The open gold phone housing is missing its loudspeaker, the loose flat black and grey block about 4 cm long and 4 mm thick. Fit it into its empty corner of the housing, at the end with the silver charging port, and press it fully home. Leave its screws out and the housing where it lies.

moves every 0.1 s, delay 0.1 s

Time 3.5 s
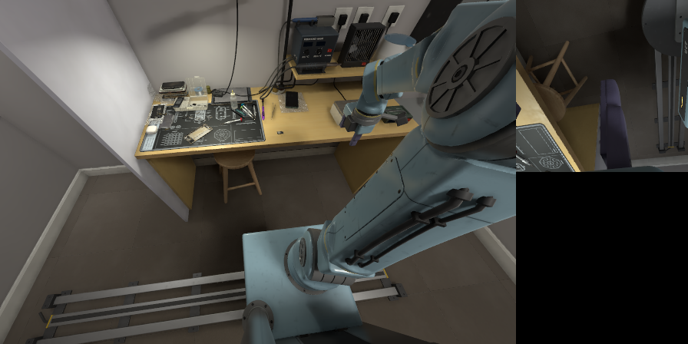C555 R574599348510599502511501401072e545513277

hold
B500505500
B500517500
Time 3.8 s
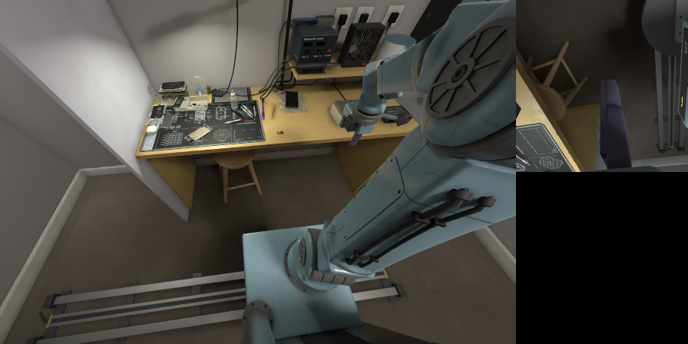C555 R573599348510599502511501401072e545513277

B500532500
B500545500
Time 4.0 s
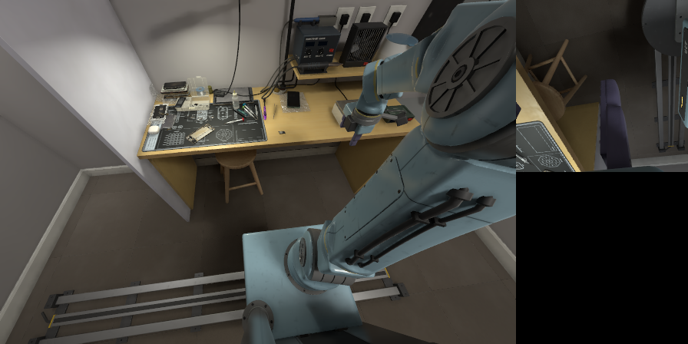C555 R573599348510600502511501401072e547513277

B500550499
B500548499
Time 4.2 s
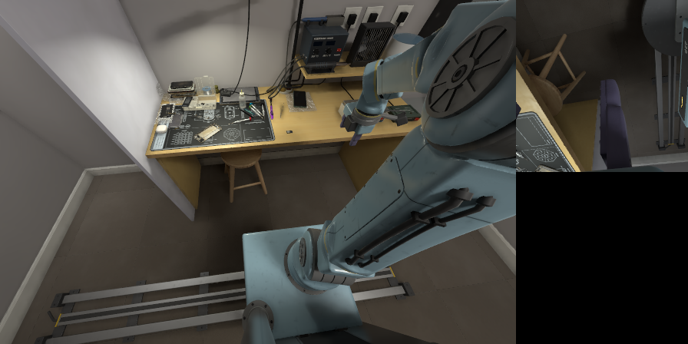C555 R573599348510600502511501401072e548513277

B500539500
B500525500
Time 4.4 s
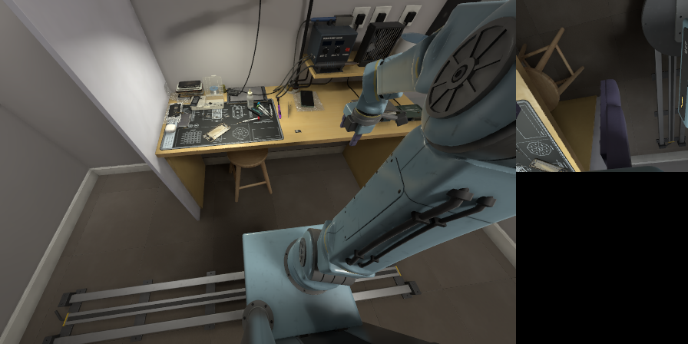C555 R574599348510599502511501401072e548513277

B500510500
hold
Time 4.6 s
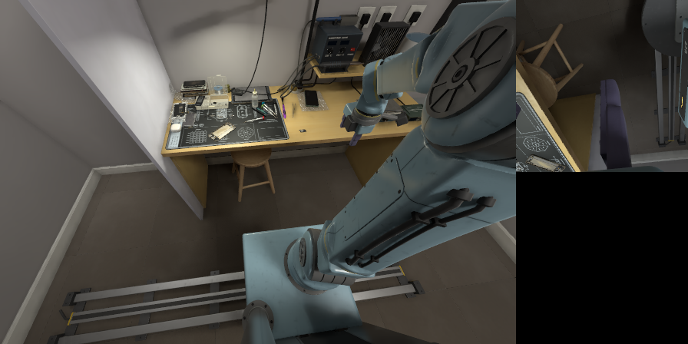C555 R574599348510599502511501401072e546513277

hold
hold
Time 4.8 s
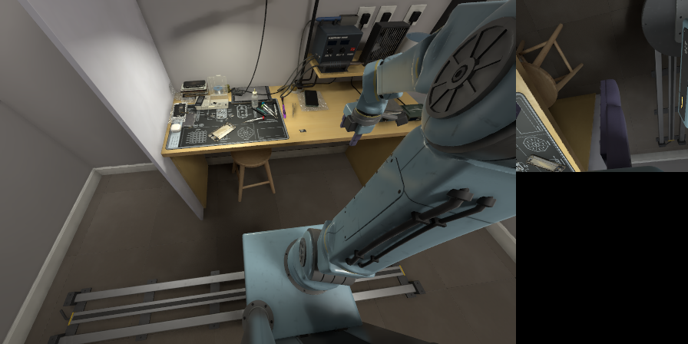C555 R573599348510599502511501401072e545513277

hold
R499501502500500500476
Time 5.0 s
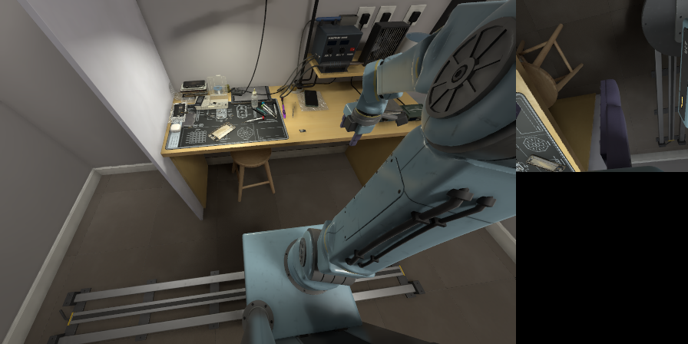C555 R574599348510599502511501401072e545513277

R496503514503500499500
R493507528505499497500
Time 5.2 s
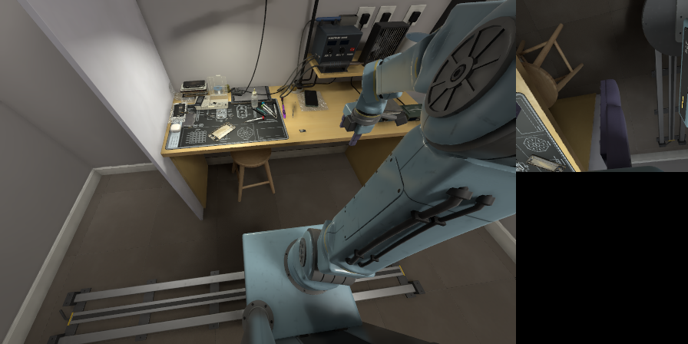C555 R573600349510599503511502401069e545513277

R488511540507499495500
R486515547509499494500
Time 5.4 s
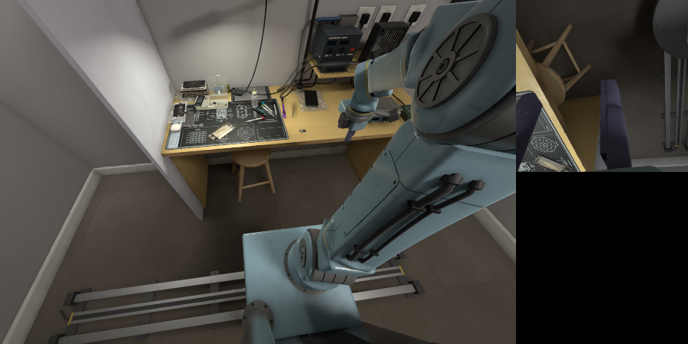C555 R571601356513599507512506401048e545514281

R484519550509499494500
R484521551507499494500
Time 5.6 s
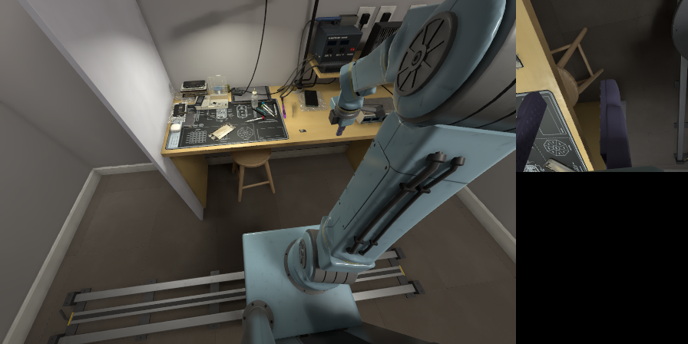C555 R568605367517597514513512402048e545515288

R484523549505499494500
R484525547504499494500
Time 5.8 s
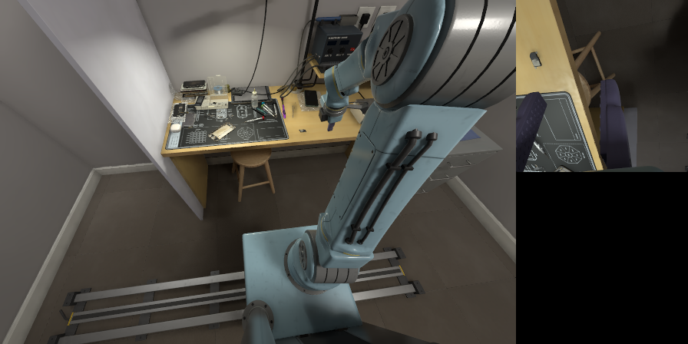C555 R564610378521596518514516402048e544517297

R485527546501499495500
R486530545498499495500
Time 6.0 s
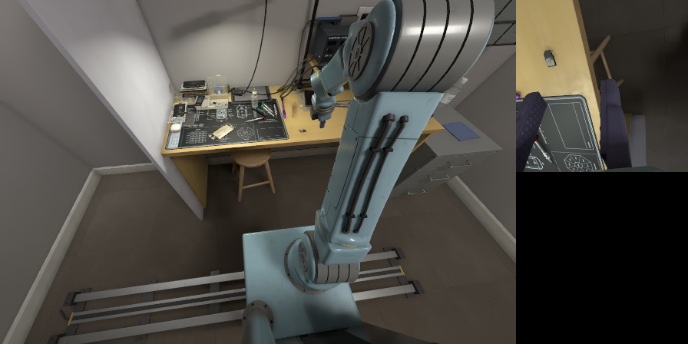C555 R561615388525595520515517403048e542521308

R488534543496500495500
R490535540494500496500
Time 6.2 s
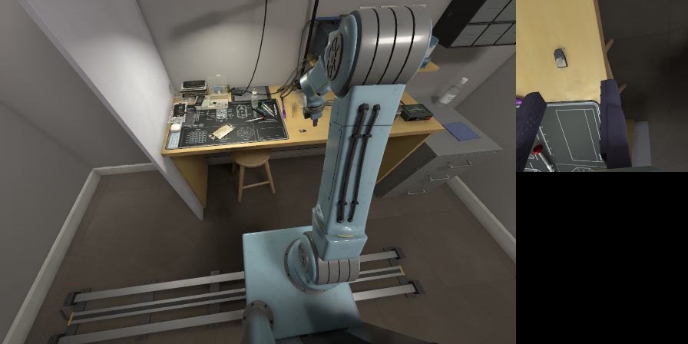C555 R558622398529594518516514402048e539526319

R495534534492501497500
R498533527492501498500
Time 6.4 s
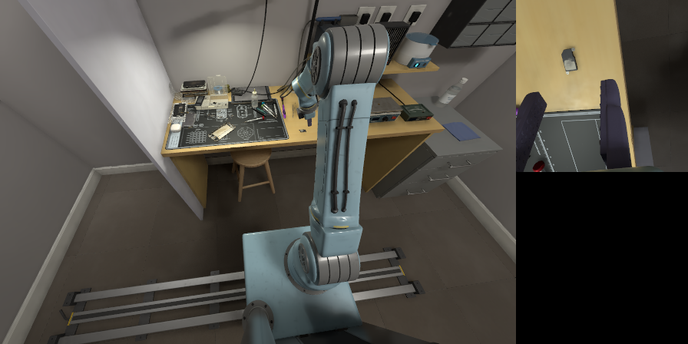C555 R556630406531594513516508402048e537534330

R501526518495500498500
R503518511497500499500
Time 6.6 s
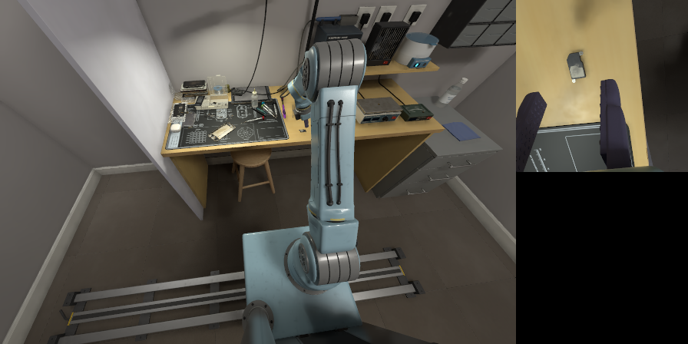C555 R556637411533594507515502401048e536541339

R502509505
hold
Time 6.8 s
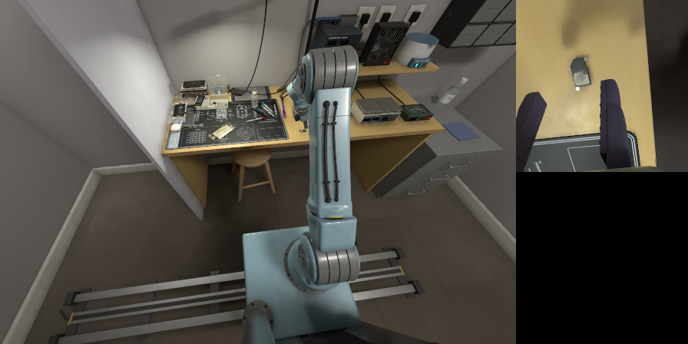C555 R556640413533594505515500401048e536545343

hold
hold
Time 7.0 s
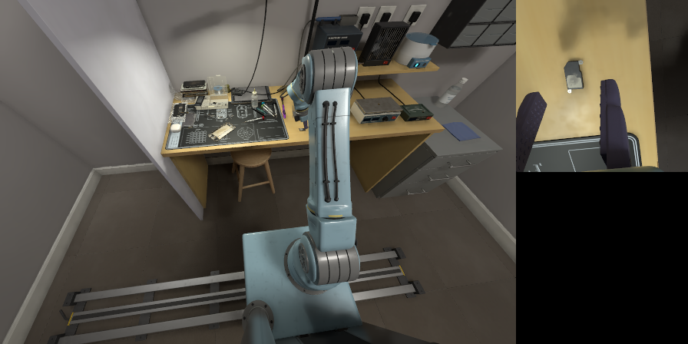C555 R556640413533594505515500401048e536546344

hold
R498502506500505500495
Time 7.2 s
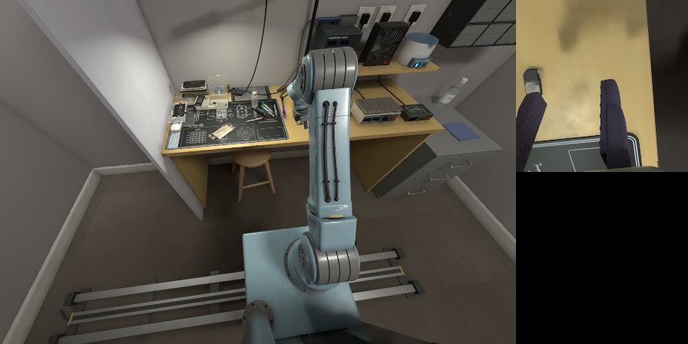C555 R556640413533594505515500401048e536546344

R495505513500510500500
R494508518500512500500
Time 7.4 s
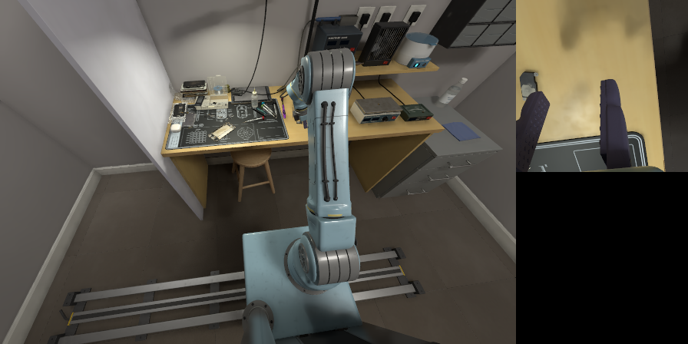C555 R556641415533594503510500400043e536547345

R494507518500512500500
R496506515500508500500
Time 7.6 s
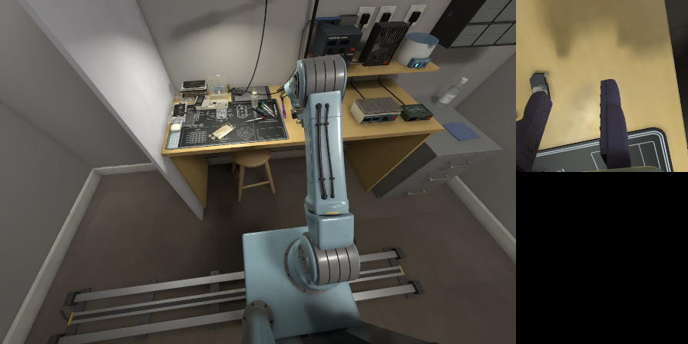C555 R554642419534594500500500400043e534551348

R497505510500504500500
R499503505
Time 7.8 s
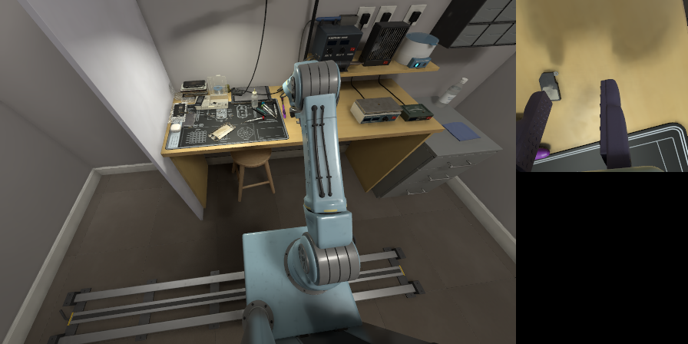C555 R553644422534594498495500400043e534555351

hold
hold
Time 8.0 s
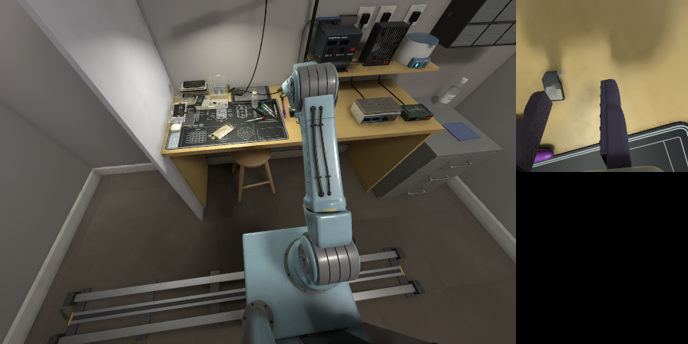C555 R553644423533594498495500400043e533557352

hold
hold
R501502510500502500484
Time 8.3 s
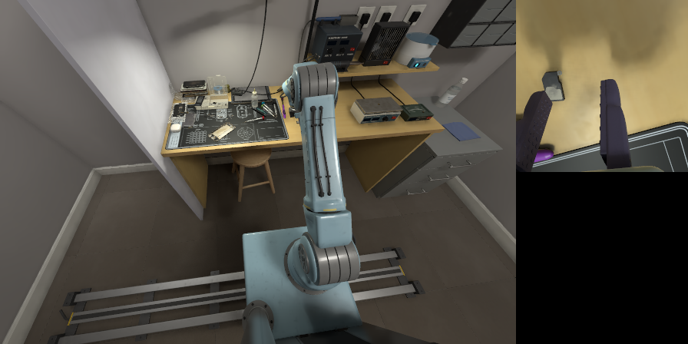C555 R553644423533594498495500400043e534557352

R501505519500505500500
R502509521500506499500
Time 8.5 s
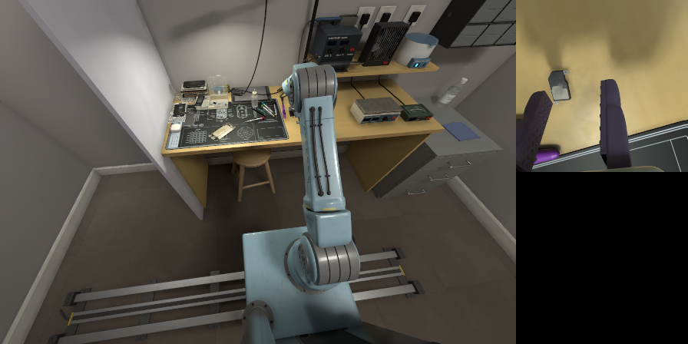C555 R553645426533594498493500400040e534558353

R502509517500506499500
R501511512
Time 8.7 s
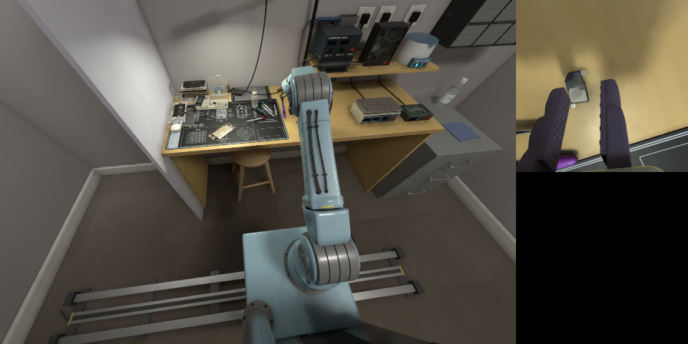C555 R554647430534594496488500401027e534564357

R501511508
R500509504
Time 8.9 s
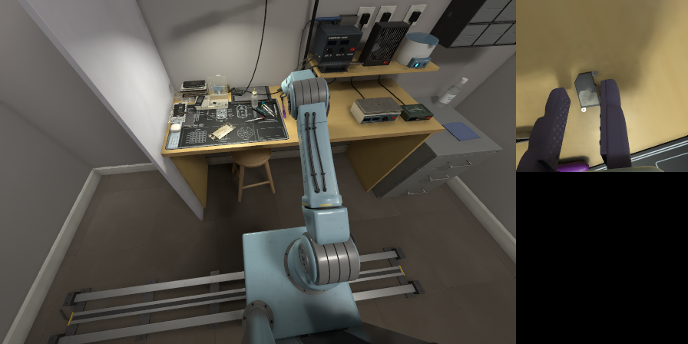C555 R554649432534594495486500401027e534569359

R500506502
R500503500
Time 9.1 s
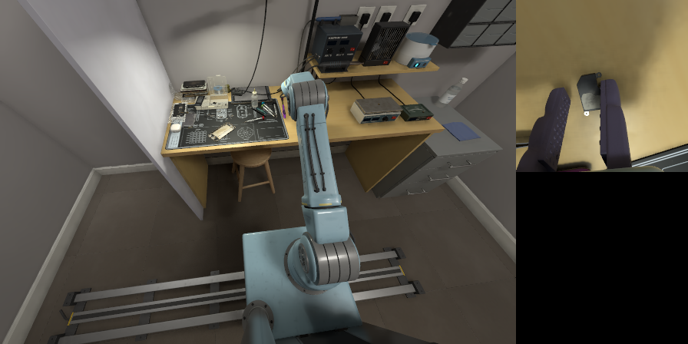C555 R554651433534594495486500401027e534571360

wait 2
R500500501
R500498502
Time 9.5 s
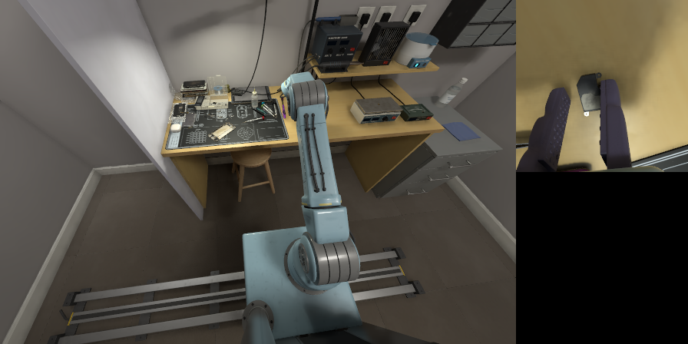C555 R554651433534594495486500401027e534571361

hold
R500498500
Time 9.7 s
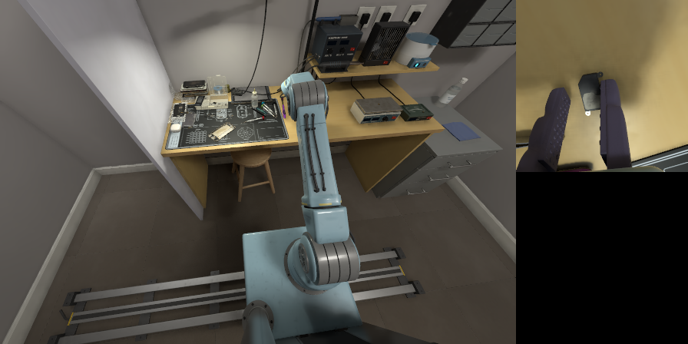C555 R554651433534594495486500401027e534571361

R500499500500500500488
hold
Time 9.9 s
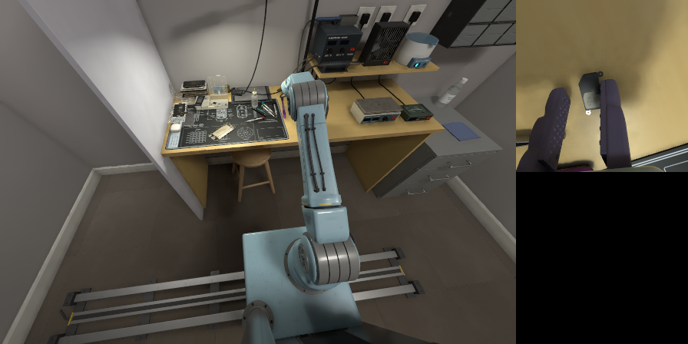C555 R554650433534594495486500401027e534571361

hold
hold
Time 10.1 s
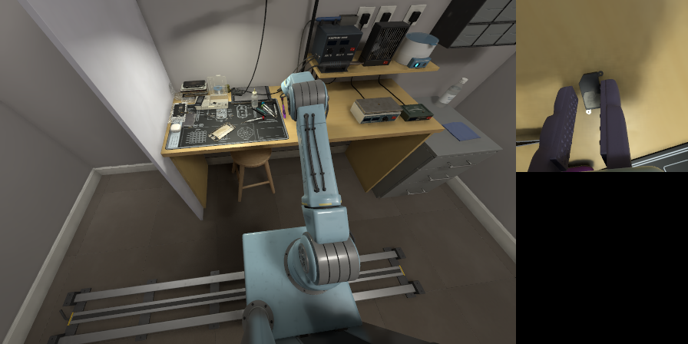C555 R554650433534594495486500401017e534571361

R500500500500500500497
R500498500
R500494500
